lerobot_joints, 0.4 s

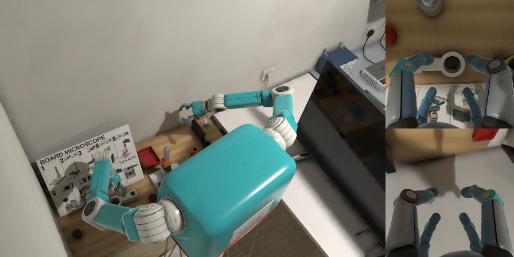R joints 38 62 -63 98 43 -27 23, 535 -285 962, 62 35 -70, 54 46 71, 52, tips 0 -33 123, 33 0 123, 0 33 123, -32 0 123. L joints 41 23 -50 64 55 -93 -18, 432 206 847, -26 3 -96, -54 83 18, 71, tips 0 42 123, 42 0 123, 0 -42 123, -43 0 123. Torso joints 613. Base. Camera -352 557 2414, 43 -44 -79, -64 -77 8
{"right_j1.pos": 37.9, "right_j2.pos": 61.8, "right_j3.pos": -62.8, "right_j4.pos": 97.9, "right_j5.pos": 43.2, "right_j6.pos": -27.0, "right_j7.pos": 23.1, "right_grip.pos": 41, "right_thumb_x.pos": 0.0, "right_thumb_y.pos": -32.7, "right_thumb_z.pos": 123.2, "right_index_x.pos": 32.9, "right_index_y.pos": 0.0, "right_index_z.pos": 123.1, "right_middle_x.pos": 0.0, "right_middle_y.pos": 32.6, "right_middle_z.pos": 123.0, "right_ring_x.pos": -32.2, "right_ring_y.pos": 0.0, "right_ring_z.pos": 122.7, "left_j1.pos": 41.5, "left_j2.pos": 22.8, "left_j3.pos": -49.7, "left_j4.pos": 63.7, "left_j5.pos": 54.7, "left_j6.pos": -92.5, "left_j7.pos": -18.2, "left_grip.pos": 57, "left_thumb_x.pos": 0.0, "left_thumb_y.pos": 42.4, "left_thumb_z.pos": 122.9, "left_index_x.pos": 42.1, "left_index_y.pos": 0.0, "left_index_z.pos": 123.1, "left_middle_x.pos": 0.0, "left_middle_y.pos": -42.3, "left_middle_z.pos": 123.0, "left_ring_x.pos": -42.7, "left_ring_y.pos": 0.0, "left_ring_z.pos": 122.8, "t1.pos": 613.2, "forward.pos": 0.0, "left.pos": 0.0, "turn_left.pos": 0.0}

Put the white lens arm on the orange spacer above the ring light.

{"right_j1.pos": 37.7, "right_j2.pos": 61.9, "right_j3.pos": -62.7, "right_j4.pos": 98.2, "right_j5.pos": 43.0, "right_j6.pos": -27.2, "right_j7.pos": 23.3, "right_grip.pos": 41, "right_thumb_x.pos": 0.0, "right_thumb_y.pos": -32.0, "right_thumb_z.pos": 123.2, "right_index_x.pos": 32.6, "right_index_y.pos": 0.0, "right_index_z.pos": 123.2, "right_middle_x.pos": 0.0, "right_middle_y.pos": 32.3, "right_middle_z.pos": 123.0, "right_ring_x.pos": -32.3, "right_ring_y.pos": 0.0, "right_ring_z.pos": 122.6, "left_j1.pos": 41.3, "left_j2.pos": 22.6, "left_j3.pos": -49.8, "left_j4.pos": 63.0, "left_j5.pos": 54.5, "left_j6.pos": -92.0, "left_j7.pos": -18.6, "left_grip.pos": 57, "left_thumb_x.pos": 0.0, "left_thumb_y.pos": 42.3, "left_thumb_z.pos": 123.0, "left_index_x.pos": 42.4, "left_index_y.pos": 0.0, "left_index_z.pos": 123.1, "left_middle_x.pos": 0.0, "left_middle_y.pos": -43.1, "left_middle_z.pos": 123.0, "left_ring_x.pos": -43.0, "left_ring_y.pos": 0.0, "left_ring_z.pos": 122.9, "t1.pos": 613.2, "forward.pos": -0.2, "left.pos": 0.0, "turn_left.pos": 0.0}
